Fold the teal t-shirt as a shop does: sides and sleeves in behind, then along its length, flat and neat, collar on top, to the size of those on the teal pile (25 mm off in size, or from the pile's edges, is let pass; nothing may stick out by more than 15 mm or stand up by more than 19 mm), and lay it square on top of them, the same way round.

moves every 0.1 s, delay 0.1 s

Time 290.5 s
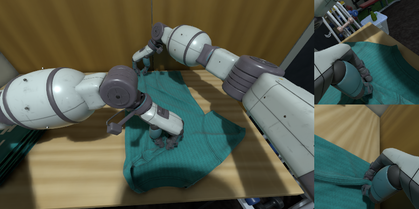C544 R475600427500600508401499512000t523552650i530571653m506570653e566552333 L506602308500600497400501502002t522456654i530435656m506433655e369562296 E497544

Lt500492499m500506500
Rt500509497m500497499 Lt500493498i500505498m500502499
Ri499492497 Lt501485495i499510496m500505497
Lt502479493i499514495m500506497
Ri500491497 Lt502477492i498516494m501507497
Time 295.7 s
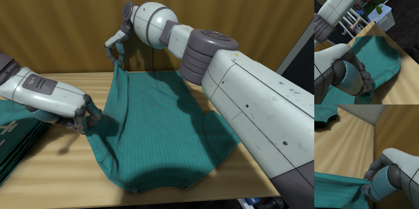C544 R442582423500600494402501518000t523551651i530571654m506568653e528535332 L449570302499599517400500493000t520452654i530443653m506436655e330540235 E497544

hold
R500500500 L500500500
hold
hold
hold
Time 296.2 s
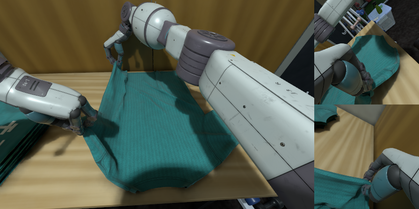C544 R441582423500600494402501518000t523551651i530570654m506567653e527536332 L447570302499599517400500493000t520452654i530443653m506436655e330539234 E497544

R500500500499500500500
hold
R500500500
hold
hold
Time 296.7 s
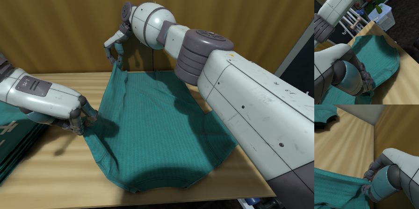C544 R441582423500600493402501518000t523551651i530570654m506567653e526535331 L447570302499599517400500493000t520452654i530443653m506436655e330539235 E497544

hold
hold
hold
hold
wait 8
R498501500501500500500 L497502501498500500500
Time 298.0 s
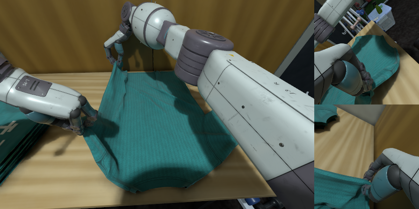C544 R441582423500600493402501518000t523551651i530570654m506567653e526535331 L447570302499599517400500493000t520452654i530443653m506436655e330539235 E497544

R496502500 L494504501496500500500
R494503500501500500500 L491506501494500500500
R493504499501500500500 L489507501493499499500
R492505499502500500500 L489508502492499499500
R492506499 L489509502491500500500
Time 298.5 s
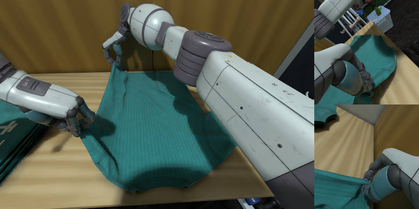C544 R439584423500600495402501518000t523551651i530570654m506567653e525536331 L444572302500600509400500493000t520452654i530443653m506436655e330540233 E497544

R492507500502501500500 L489511503490500500500
R492508500502501500500 L490513504489500500500
R492508499502501500500 L492515504488500500500
R491509498502500500500 L494516505487500500500
R492511499503500500500 L496518505484500499500e504508516
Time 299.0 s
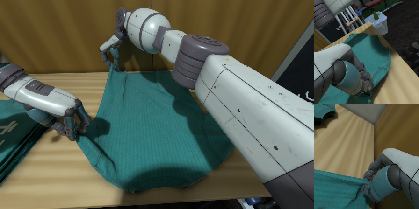C544 R434588423500600499402500519000t523551651i530570654m506567653e525539331 L438580303501599487400500493000t520452654i530443653m506436655e331544237 E497544

R492512500503500501500 L497519506483500499500
R495510500502500501500 L499519505486500500500
R497507500501500500500 L502519503489500500500
R498503499501500500500 L507517502493500500500
R498502499 L511514502496500500500
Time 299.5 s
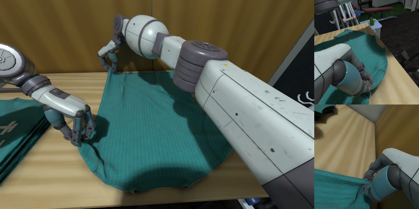C544 R431593423500600503402499519000t523551651i530570654m506567653e525542331 L438590303502592461400500493000t520452654i530443653m506436655e334550246 E497544

R500502500 L514513501498500500500
R499502500 L514512501498500500500
R499501500 L513510501
R500501500 L512509501
L511508500
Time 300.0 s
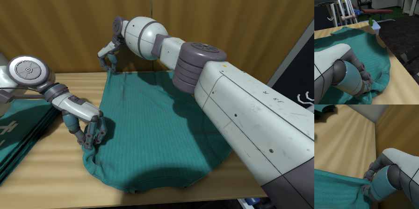C544 R430594423500600503402499519000t523551651i530570654m506567653e525542331 L445597304502591458400499493000t520452654i530443653m506436655e337554252 E497544

R500501500 L510506500e503500507
L508505500
L506504500
L504502500
hold
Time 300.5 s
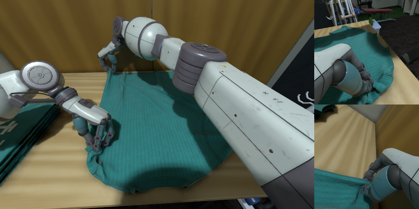C544 R430594423499600503402499519000t523551651i530570654m506567653e525542331 L449599304502591458400499493000t520452654i530443653m506436655e338555255 E497544

hold
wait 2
Lt503482493i499506497m500505497
L501499500t502496497i500492502m499494499
Lt501515500i501474504m500479501
L501498501t502519500i500470502m500475501
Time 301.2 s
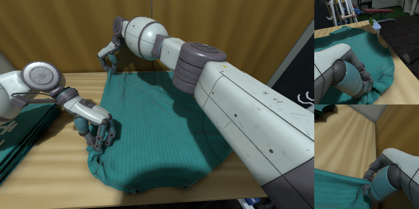C544 R430594423499600503402499519000t523551651i530570654m506567653e525542331 L450599304502591458400499493003t520454653i530434656m505428655e338555255 E497544

L501498501t501519501i499478500m500482500
L501498500i499489498
L501498500
L501497500
L501495500
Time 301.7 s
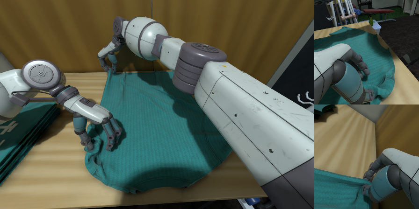C544 R430594423499600503402499519000t523551651i530570654m506567653e525542331 L451598304502591458400499493042t521473654i530411655m506410655e338554256 E497544

L501494500
L501493500
L500492499
L499489499503500500500
L498486499507500500500
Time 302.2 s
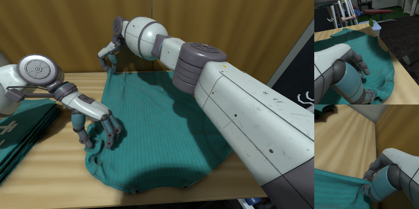C544 R430594423499600503402499519000t523551651i530570654m506567653e525542331 L451593304502592460400499493042t521473654i530411655m506410655e338553256 E497544

L497486499508500500500
L496487499508500501500
L495488500508500501500
L494489500508500500500
L493490500508500500500
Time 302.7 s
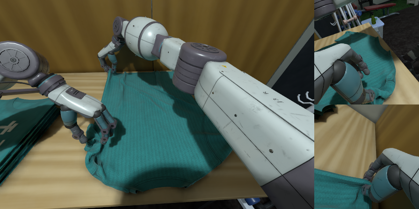C544 R430594423499600503402499519000t523551651i530570654m506567653e525542331 L448586305501597475400500493042t521473654i530411655m506410655e335549250 E497544

L492492499508500500500
L491493500508500500500
L489493501508500501500
L486494501508500501500
L484495501508500500500
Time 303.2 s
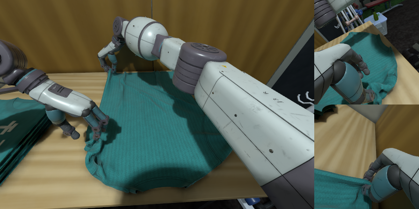C544 R430594423499600503402499519000t523551651i530570654m506567653e525542331 L442583306500599490400500493042t521473654i530411655m506410655e332545241 E497544

L482496501508500500500
L482497501507500500500
L489498501504500500500
hold
hold
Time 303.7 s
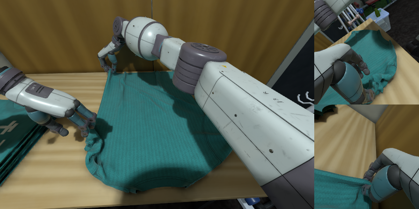C544 R430594423499600503402499519000t523551651i530570654m506567653e525542331 L436581307501600500400501493042t521473654i530411655m506410655e329542232 E497544

hold
hold
L500501500501500498500m500501500
L501501500501500496500t500503500i500496500m500497500
L501502499500500494500t500507500i500493500m500493500
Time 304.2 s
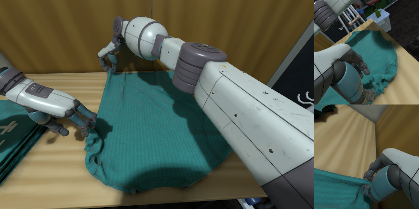C544 R430594423499600503402499519000t523551651i530570654m506567653e525542331 L436581307503600500400503493043t521474654i530410655m506410655e329542230 E497544

L502503499500500493500t500508500i500492500m500492500
L502505499500500491500
L502506499501500490500
L502507499501500490500
L503509498501500489500
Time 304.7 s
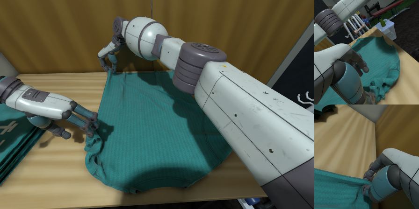C544 R430594423499600503402499519000t523551651i530570654m506567653e525542331 L438584306520598501402520493059t521481654i530402655m505402655e328542223 E497544

L504511498501501488500
L503511498500500489500
L503512499500500490500
L503513499501500490500
L503513498501500490500
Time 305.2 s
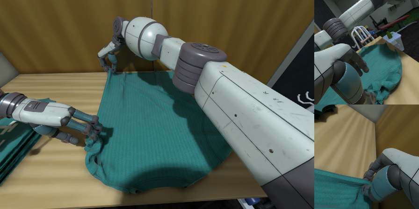C544 R430594423499600503402499519000t523551651i530570654m506567653e525542331 L441590305539592502408539494059t521482654i530402655m505402655e327542218 E497544

L502513498500500492500
L502511498500500494500
L502509499500500495500
L501505500500500497500
hold
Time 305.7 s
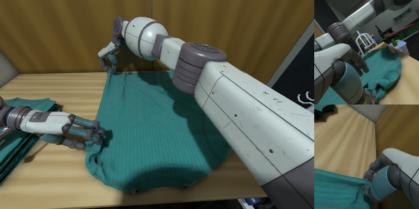C544 R430594423499600503402499519000t523551651i530570654m506567653e525542331 L442595304549587503413550494059t521482654i530402655m505402655e327543217 E497544

L500500500
hold
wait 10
L500502500
L501504500
L501506500
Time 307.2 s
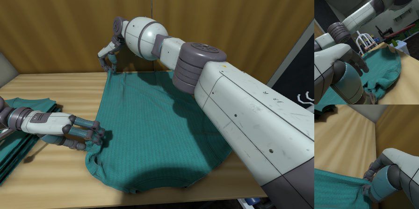C544 R430594423499600503402499519000t523551651i530570654m506567653e525542331 L442596304549587503413549494059t521482654i530402655m505402655e327543217 E497544

L500506500
L500506500
L500504500
L500503500
hold
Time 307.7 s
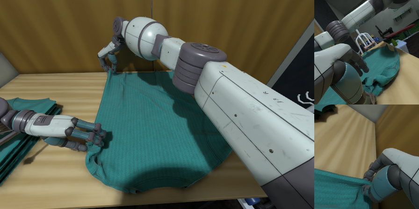C544 R430594423499600503402499519000t523551651i530570654m506567653e525542331 L443598304549587503413549494059t521481654i530402655m505402655e327544217 E497544

L500501500t501501500
hold
L500502500
Lt501502500
hold
L501501500t501503500
hold
Lt501503500
hold
L499501500t501503500
L498501500
L497501500
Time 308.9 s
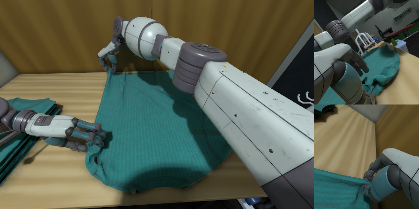C544 R430594423499600503402499519000t523551651i530570654m506567653e525542331 L442599305549587503413549494059t522481653i530402655m505402655e327544217 E497544

L495501500t500504500
L494501500
L493501501
L492501501
L491501501
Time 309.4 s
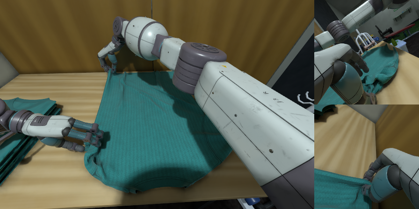C544 R430594423499600503402499519000t523551651i530570654m506567653e525542331 L439599305549587503413549494059t522481653i530402655m505402655e327542216 E497544

L490501501
L489501501t499504501
L489501501
L489501501t499505501
L489502501
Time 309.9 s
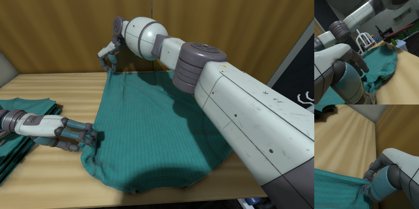C544 R430594423499600503402499519000t523551651i530570654m506567653e525542331 L434599305549587503413549494058t521481653i530402655m505402655e327540213 E497544

L489502501
L489501501t500506500
L490501501
L491502501t500506500
L491502501t500506500
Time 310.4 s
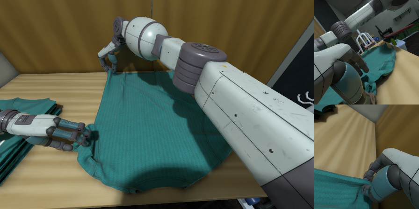C544 R430594423499600503402499519000t523551651i530570654m506567653e525543331 L429599305549587503413549494059t521482653i530402655m505402655e327539211 E497544

L493501501
hold
hold
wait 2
L498502500
L497502500
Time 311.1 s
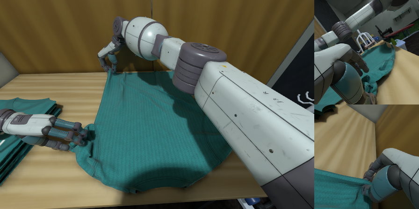C544 R430594423499600503402499519000t523551651i530570654m506567653e525542331 L426599305549587503413549494060t521483653i530402655m505402655e327538210 E497544

L496501500t500505500
L494502500
L493502500
L492501500
L491501500
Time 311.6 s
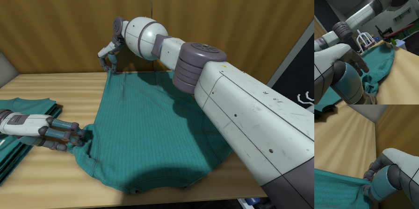C544 R430594423499600503402499519000t523551651i530570654m506567653e525542331 L424599305549587503413549494060t521482653i530402655m505402655e327537209 E497544

L490502500t500504500
L490502500
L490501500
L491501500
L492502500
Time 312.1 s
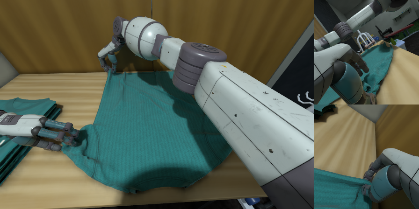C544 R430594423499600503402499519000t523551651i530570654m506567653e525542331 L419599305549587503413549494060t521483653i530402655m505402655e327536207 E497544

L492502500
L493501500t500504501
L495501500
L496502500
hold
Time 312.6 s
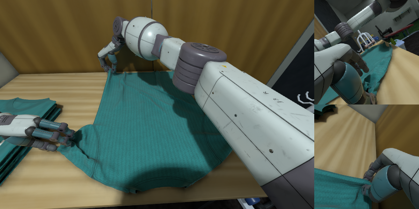C544 R430594423499600503402499519000t523551651i530570654m506567653e525542331 L416599305549587503413549494059t521482654i530402655m505402655e327535206 E497544

hold
hold
L499496500500500501500t500499500i500503500m500504500
L498490500500500503500t500494500i500507500m500507500
L499487499500500506500t500489500i500510500m500510500
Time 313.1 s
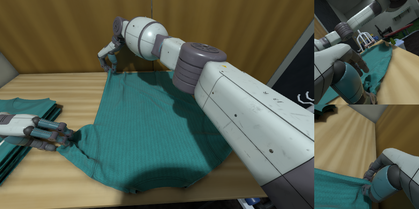C544 R430594423499600503402499519000t523551651i530570654m506567653e525542331 L415597305547588502412547494054t521480654i530405655m506406655e327534205 E497544

L499488500500500508500t500490500i500505500m500505500
L499489500500500509500t500496500i500505500m500505500
L499489501499500509500i500501500m500501500
L499489501499500510500t500495498i500505499m500503499
L499490501499500511500t500498500i500502500m500501500
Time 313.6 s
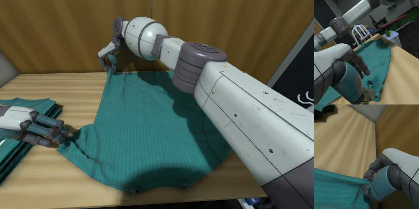C544 R430594423500600503402499519000t523551651i530570654m506567653e525542331 L413591305532595502405532494037t522470653i530413654m506413654e327533205 E497544

L500491501500500511500t500496499i500503499m500502499
L500492502500500511500t500492498i500505499m500503499
L500494502499500511500t500501500i500499500m500500501
L500496502499500510500m500499501
L500497503500500509500i500497501
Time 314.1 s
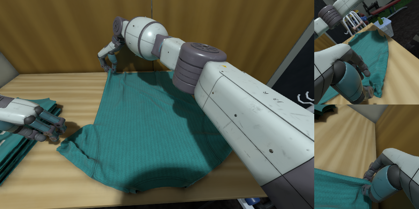C544 R430594423500600503402499519000t523551651i530570654m506567653e525542331 L412587306512599500401512493032t521468653i530415654m506415655e327535210 E497544

L500498503500500508500
L500498502500500507500
L500499502500500505500
L500500501500500503500
hold
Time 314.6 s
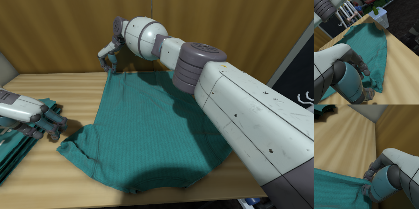C544 R430594423500600503402499519000t523551651i530570654m506567653e525542331 L412587307500600500400500493034t521469653i530415655m506414655e327538214 E497544

hold
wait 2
L501500500500497500500t500502500i500498500m500498500
L502500500500494500500
L502500500500492500500
L502501501500491500500
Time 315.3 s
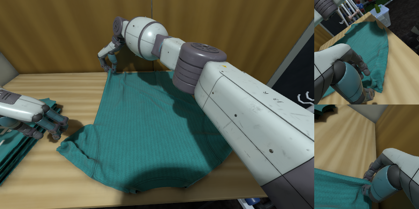C544 R430594423499600503402499519000t523551651i530570654m506567653e525542331 L412587307500600500401500487037t521471653i530413655m506413655e327537212 E497544

L502501501500489499500
L503501501500487499500
L503501501500485500500
L503501501500485500500
L503501500500484500500
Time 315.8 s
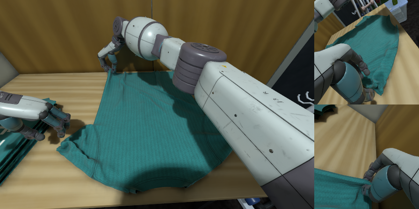C544 R430594423499600503402499519000t523551651i530570654m506567653e525542331 L414587308500600500407500464038t521471653i530413655m506412655e327533207 E497544

L503502501500484500500
L503503501500484499500
L503504501501483499500
L503504501501483500500
L503504500500483500500
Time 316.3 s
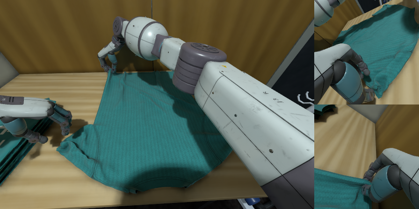C544 R430594423499600503402499519000t523551651i530570654m506567653e525542331 L415589308501600500423500437038t521471653i530413655m506412655e327529202 E497544

L502505501500484500500
L502506501500485500500
L502509501500486500500
L502513500500487500500
L502516500500488500500
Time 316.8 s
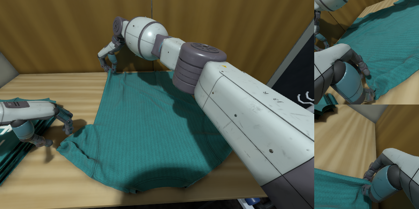C544 R430594423499600503402499519000t523551651i530570654m506567653e525542331 L416593309501600499444500417038t521471653i530413655m506412655e327528201 E497544

L502518500501490500500
L501518501
L500516500500499500500
L499510500
hold
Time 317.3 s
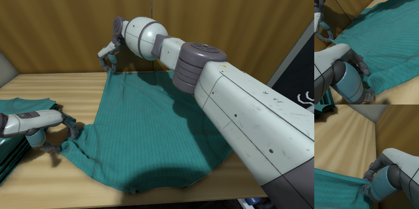C544 R430594423499600503402499519000t523551651i530570654m506567653e525542331 L417602309501600499454500411038t521471653i530413655m506412655e327530202 E497544

hold
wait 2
L500501500
L500502500
L501503500
hold
